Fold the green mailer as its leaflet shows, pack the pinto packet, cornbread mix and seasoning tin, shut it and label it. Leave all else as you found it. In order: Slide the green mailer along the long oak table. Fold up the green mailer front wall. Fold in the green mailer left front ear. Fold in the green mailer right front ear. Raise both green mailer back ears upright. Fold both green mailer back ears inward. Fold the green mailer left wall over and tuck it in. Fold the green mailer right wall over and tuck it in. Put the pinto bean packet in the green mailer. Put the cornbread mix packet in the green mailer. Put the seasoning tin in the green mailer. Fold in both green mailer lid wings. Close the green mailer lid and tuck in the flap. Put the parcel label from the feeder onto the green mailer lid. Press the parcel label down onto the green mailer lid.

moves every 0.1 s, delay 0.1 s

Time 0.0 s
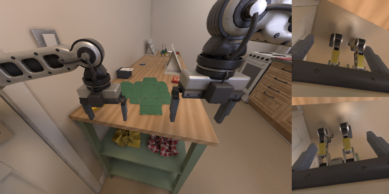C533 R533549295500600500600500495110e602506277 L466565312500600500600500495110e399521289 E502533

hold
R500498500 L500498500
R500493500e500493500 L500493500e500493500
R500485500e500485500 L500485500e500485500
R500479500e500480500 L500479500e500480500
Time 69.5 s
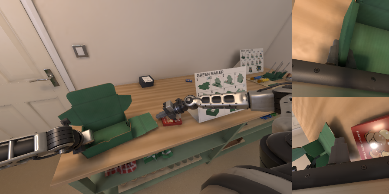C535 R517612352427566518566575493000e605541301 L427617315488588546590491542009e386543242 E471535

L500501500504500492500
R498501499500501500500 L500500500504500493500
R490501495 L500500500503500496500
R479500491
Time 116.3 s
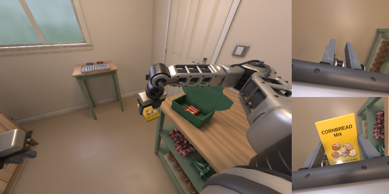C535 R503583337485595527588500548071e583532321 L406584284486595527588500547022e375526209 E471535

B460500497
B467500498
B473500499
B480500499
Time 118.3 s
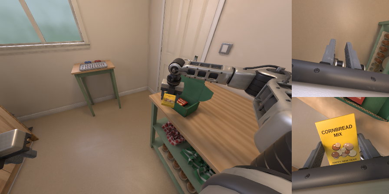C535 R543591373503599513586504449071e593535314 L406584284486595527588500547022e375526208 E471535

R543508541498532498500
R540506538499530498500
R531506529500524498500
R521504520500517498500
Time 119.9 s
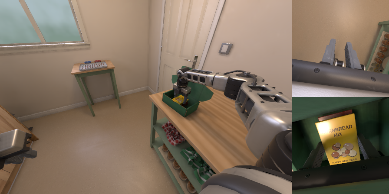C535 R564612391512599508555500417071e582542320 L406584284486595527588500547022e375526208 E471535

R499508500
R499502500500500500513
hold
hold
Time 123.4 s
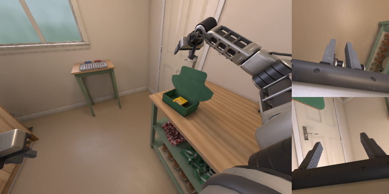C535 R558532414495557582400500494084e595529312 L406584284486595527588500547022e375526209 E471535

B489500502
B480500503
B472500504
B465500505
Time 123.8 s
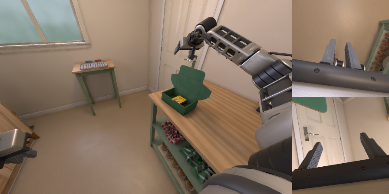C535 R558532414495557582400500494084e595529312 L406584284486595527588500547022e375526208 E471536

B458500506
B451500507
B446499508
B442499509
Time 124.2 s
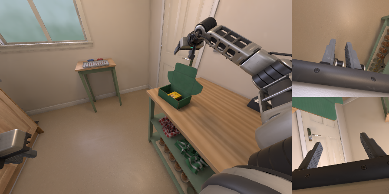C535 R558532414495557582400500494084e595529312 L406584284486595527588500547022e375526209 E471536

B438499509
B434500510
B432500510
B431499510
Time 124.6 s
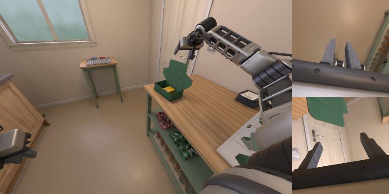C535 R558532414495557582400500494084e595529312 L406584284486595527588500547022e375526209 E471535

B431499510
B432499510
B433500510
B436500510
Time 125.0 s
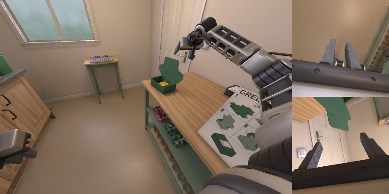C535 R558532414495557582400500494084e595529312 L406584284486595527588500547022e375526209 E471535

B439499509
B444499508
B449500508
B455500507
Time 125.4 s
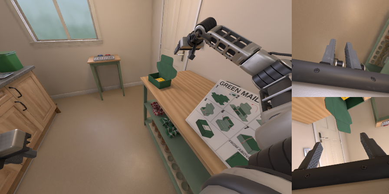C535 R558532414495557582400500494084e594529312 L406584284486595527588500547022e375526209 E471535

B462500506
R500501501 B469500505
B476500503
B484500502
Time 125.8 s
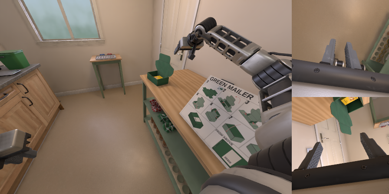C535 R558532414495557582400500494084e595529312 L406584284486595527588500547022e375526209 E471535

B492500501
B498500496
B500500483
B500500467
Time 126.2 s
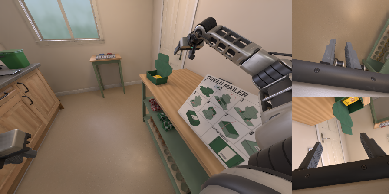C535 R558532414495557582400500494084e595529312 L406584284486595527588500547022e376526208 E471535

R503500499 B500500453
L501500501 B500500443
R501500500 L501500501 B500500435
B500500432
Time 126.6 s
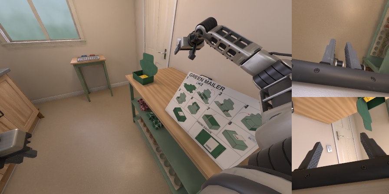C535 R559532414495557582400500494084e595529312 L406584285486595527588500547022e375526209 E471535

R501500500 B500500434
B500500441
B500500451
B500500463
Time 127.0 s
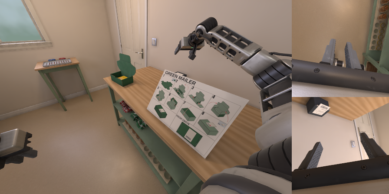C535 R559532414495557582400500494084e595529312 L406584284486595527588500547022e375526209 E471535

R498500500 L499500500 B500500478
hold
R497500500 L499500499
hold
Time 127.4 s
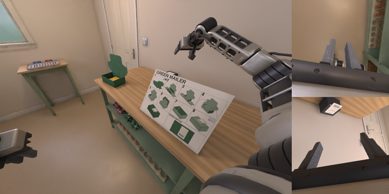C535 R558532414495557582400500494084e595529312 L406584284486595527588500547022e375526209 E471535

hold
L500500500
hold
hold
R511502499
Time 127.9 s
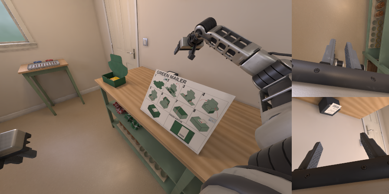C535 R558532414495557582400500494084e595529312 L406584284486595527588500547022e375526208 E471535

R524504498500501500500
R538506496500502500500
R548508495500503500500
R555509495500503500500
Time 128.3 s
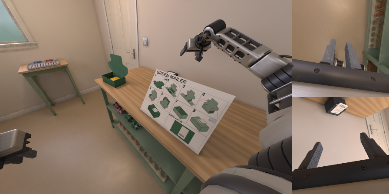C535 R573535412498557582400500497084e601531306 L406584284486595527588500547022e375526208 E471535

R558510495500503500500
R559510494500503500500
R557512492500503500500
R554514488500503500500
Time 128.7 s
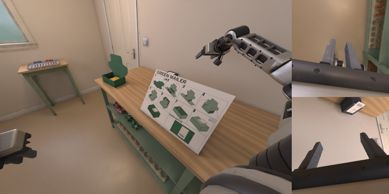C535 R599540409501557582400500502084e609532297 L406584284486595527588500547022e375526208 E471535

R551517485
R549519483
R547521481
R544521481
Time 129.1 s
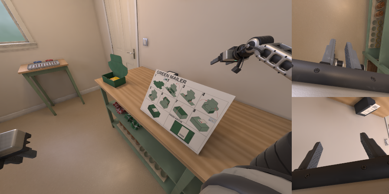C535 R621548402502557582400500503084e615532286 L406584284486595527588500547022e375526208 E471535

R542520482e508503482
R534516485e506504488
R524511490e503503493
R511506495
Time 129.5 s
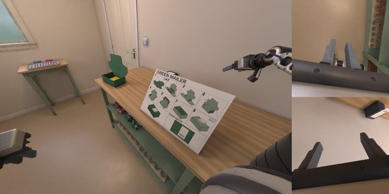C535 R636555395502557582400500503084e617533281 L406583284486595527588500547022e375526208 E471535

hold
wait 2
R500500500
R500501500 L500501500
R500506500e500506500 L500506500e500505500
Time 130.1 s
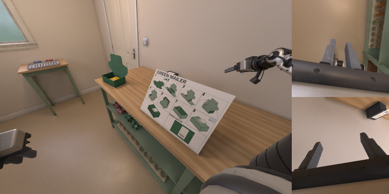C535 R637556395502557582400500503084e617533280 L406584284486595527588500547022e375526208 E471535

R500512500e500514500 L500512500e500512500
R500517500e500519500 L500517500e500518500
R500522500e500519499 L500522500e500521500
R500526500e500521499 L500526500e500523500
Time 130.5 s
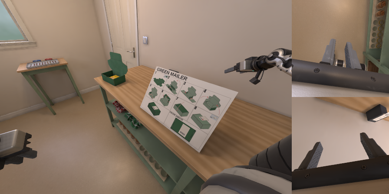C535 R637556395503557582400500503084e617534280 L406584284486595527588500547022e375527208 E471535

R500525500e500522500 L500525500e500523500
R500523500e500522500 L500523500e500523500
R500521500e500522500 L500521500e500522500
R500522500e500523500 L500522500e500522500
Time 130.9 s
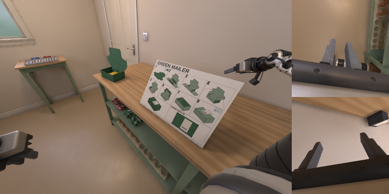C535 R637557395503557582400500503084e617532280 L406585284486595527588500547022e375526209 E471535

R500522500e500523500 L500521500e500522500
R500522500e500522500 L500522500e500522500
R500522500e500521500 L500522500e500522500
R500521500e500521500 L500522500e500521500
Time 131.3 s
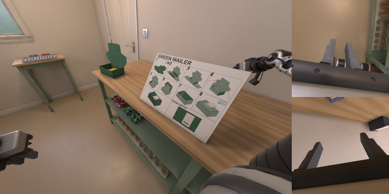C535 R637558395503558582400500503084e617532280 L406585284486595527588500547022e375526209 E471535

R500520500e500521500 L500521500e500521500
R500520500e500521500 L500520500e500521500
R500519500e500521500 L500519500e500520500
R500515500e500520501 L500515500e500518499
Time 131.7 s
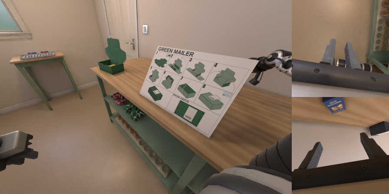C535 R637557395503557582400500503084e617534280 L406585284486595527588500547022e375527209 E471535

R500510500e500515501 L500509500e500513499
R500504500
hold
hold
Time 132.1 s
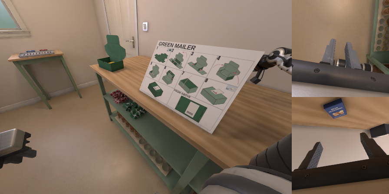C535 R637555395502557582400500503084e617534281 L406583284486595527588500547022e375526208 E471535

hold
hold
R500508503
R500516506500499500500
R500524508500498500500
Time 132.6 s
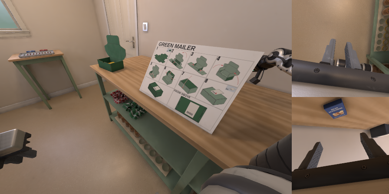C535 R637558396502557582400500503084e617534282 L406583284486595527588500547022e375526209 E471535

R501527509500498500500
R501524508500498500500
R501518506
R500510503
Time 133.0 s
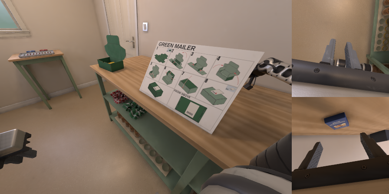C535 R637568399500557582400500500084e615534286 L406583284486595527588500547022e375526208 E471535

hold
hold
hold
R500509507500499500500
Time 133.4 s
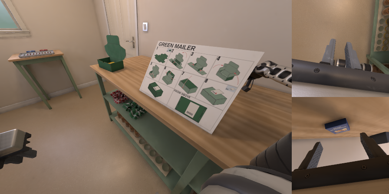C535 R637570400500557582400500500084e615534286 L406583284486595527588500547022e375526209 E471535

R500518514
R499520516
R500516511
R500509506
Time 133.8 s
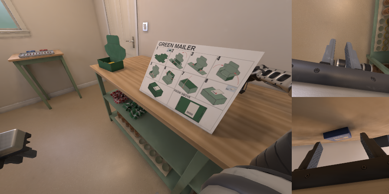C535 R637578405499557582400500499084e611535294 L406583284486595527588500547022e375526209 E471535

hold
R500500500
R500500500500500500496
R500500500
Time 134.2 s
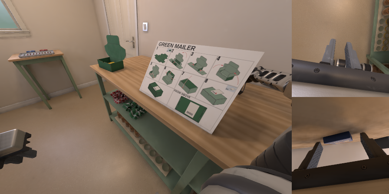C535 R637578406499557582400500499080e610535295 L406583284486595527588500547022e375526209 E471535

R500500500500500500496
hold
R500500500500500500496
hold
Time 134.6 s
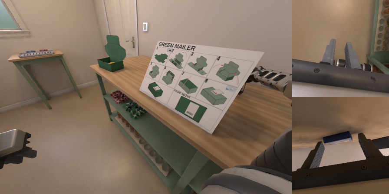C535 R637578406499557582400500499072e610535295 L406583284486595527588500547022e375526209 E471535

R500500500500500500496
hold
R500500500500500500496
hold
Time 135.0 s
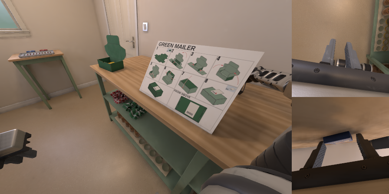C535 R637578406499557582400500499064e610535295 L406583284486595527588500547022e375526209 E471535

R500500500500500500496
hold
R500500500500500500496
hold
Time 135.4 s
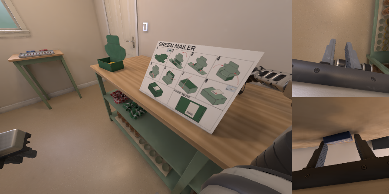C535 R637578406499557582400500499056e610535295 L406583284486595527588500547022e375526209 E471535

R500500500500500500496
hold
R500500500500500500496
hold
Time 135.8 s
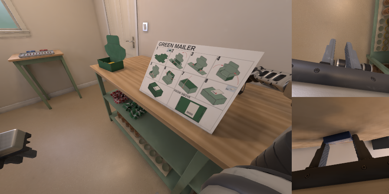C535 R637578406499557582400500499048e610535295 L406583284486595527588500547022e375526209 E471535

R500500500500500500496
hold
R500500500500500500496
R500500500500500500505
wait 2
R500499500 L500499500
R500494500e500494499 L500494500e500494500
R500488500e500487499 L500488500e500487500
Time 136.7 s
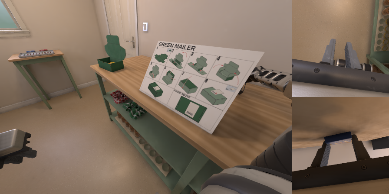C535 R637578406499557582400500499047e610535295 L406583284486595527588500547022e375526208 E471536

R500482500e500482499 L500482500e500482500
R500478500e501480499 L500478500e500480500
R500475500e501479498 L500476500e500479500
R500476499e501479498 L500477500e500479500
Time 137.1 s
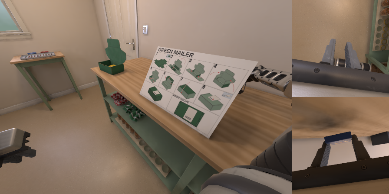C535 R637577406499557582400500499047e610535295 L406582284486595527588500547022e375526208 E471535

R500479500e501480499 L500479500e500480500
R500482500e500481500 L500482500e500481500
R499482500e500481500 L500482500e500481500
R499480500e500480499 L500480499e500480500
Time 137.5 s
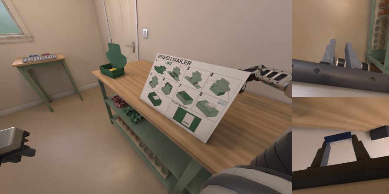C535 R637577406499558582400500499047e610535295 L406582284486595527588500547022e375526208 E471535

R500479500e500480500 L500480499e500480499
R501480500e500480500 L500480500e500480500
R500481500e500480500 L500481500e500481500
R499481500e500480500 L500481500e500480500
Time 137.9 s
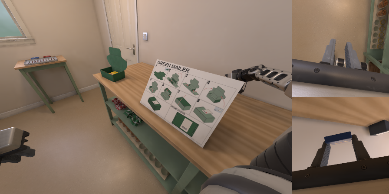C535 R637576406499557582400500499047e610536295 L406582284486595527588500547022e375527208 E471535

R500481500e500480500 L500481500e500480500
R501480500e500480500 L500480500e500480500
R500481500e500480500 L500481500e500481500
R499484500e500480500 L500484500e500481500
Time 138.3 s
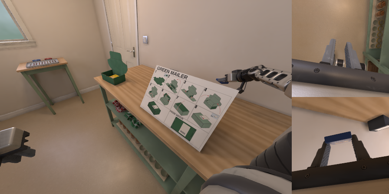C535 R637577406499557582400500499047e610535295 L406582284486595527588500547022e375526208 E471535

R500490500e500484501 L500490500e500486500
Le500495501
hold
hold
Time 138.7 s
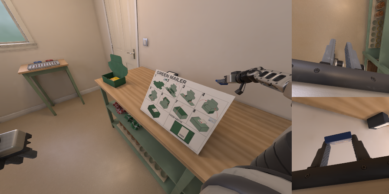C535 R637579406499558582400500499047e610535295 L406584284486595527588500547022e375527209 E471535

hold
hold
R495489499500501500500
R489477499
R483463498500502500500
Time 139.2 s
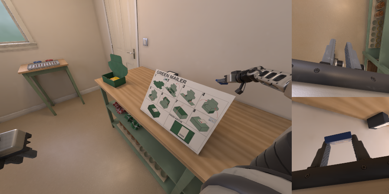C535 R635574406500557582400500500047e611535293 L406584284486595527588500547022e375527209 E471535

R479454498500503501500
R477449498501503500500
R476449498501503500500
R472451499500502500500
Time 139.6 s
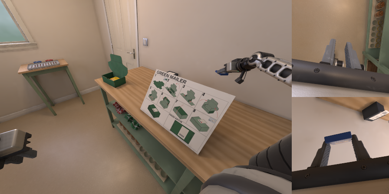C535 R626555405503557582400500503047e614533289 L406584284486595527588500547022e375527209 E471535

R464456502
R454465506500498500500
R446473509500495500500
R441480510500494500500
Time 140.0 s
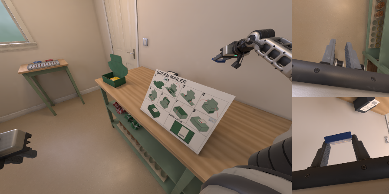C535 R608537406502557582400500502047e610532295 L406584284486595527588500547022e375527209 E471535

R440483511500494500500
R439484512500493500500e482491521
R439484511500493500500e480489522
R439486508501493500500e480490521
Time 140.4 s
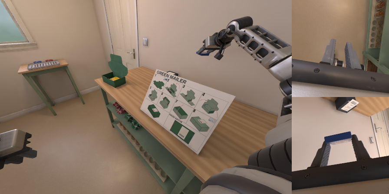C535 R582530411494557582400500493047e602529305 L406584284486595527588500547022e375527209 E471535

R438490504500492500500e480493519
R437494498500491500500e482494516
R437499492500490500500e485496513
R438502488500490500500e487497510
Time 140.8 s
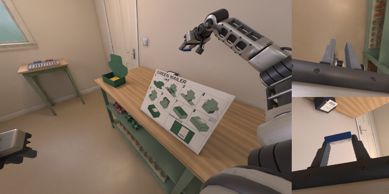C535 R554526412484557581402500480047e594525312 L406584284486595527588500547022e375526209 E471536

R438504486500489501500
R438504485500489501500
R438504485500490500500
R437504485500490500500
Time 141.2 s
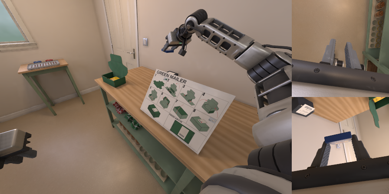C535 R526527406471557577406500465047e587525317 L406583284486595527588500547022e375527209 E471535

R438504485500489500500
R440503486500490500500e473494513
R445503487500491500500e474494511
R456502489500492500500
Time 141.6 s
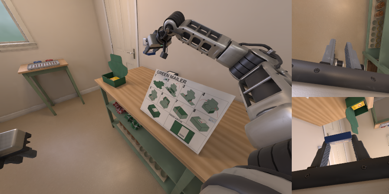C535 R499529400460557572413500451047e575523323 L406583284486595527588500547022e375527209 E471535

R469502492500494500500
R485500496 L500500500
R496500499
hold
